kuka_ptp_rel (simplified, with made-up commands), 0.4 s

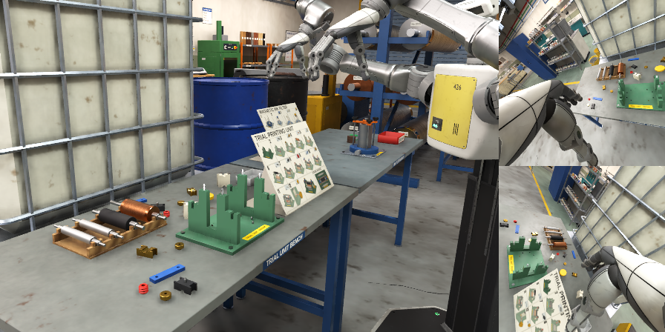R joints 84 65 -40 99 -105 98 -133, 611 -212 467, 0 0 -100, 100 0 0, 104, tips 9 -10 133, 25 112 135, 7 113 135, -11 113 131. L joints 79 76 -38 118 82 -97 58, 605 302 496, 0 0 -100, -100 0 0, 104, tips 9 10 133, 25 -112 135, 6 -113 135, -11 -113 131. Torso joints 720. Base. Camera 936 1256 539, -13 -96 -26, -99 13 2

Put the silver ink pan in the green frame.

SET_base({forward 33.8, left 68.5, turn_left -0.81})
